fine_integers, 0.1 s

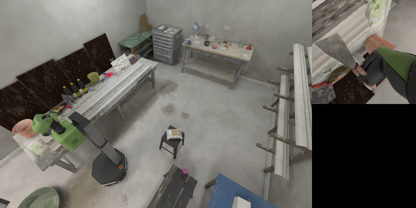R 104 -743 910, -69 -70 -17, 68 -55 -48, 15, tips 16 33 124, 21 63 125, 4 63 125, -12 56 120. Base. Camera 44 1000 2388, -53 -37 -76, -54 84 -4
10441,-74265,91022,18045,13778,-18990,1532,1643,3257,12400,2135,6274,12544,449,6304,12503,-1214,5554,12027,0,0,0

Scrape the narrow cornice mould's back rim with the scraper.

13320,-74301,91371,19472,12569,-17734,52,1556,5177,11702,2066,5045,12141,473,5417,12141,-1214,5572,12034,1,-1,1
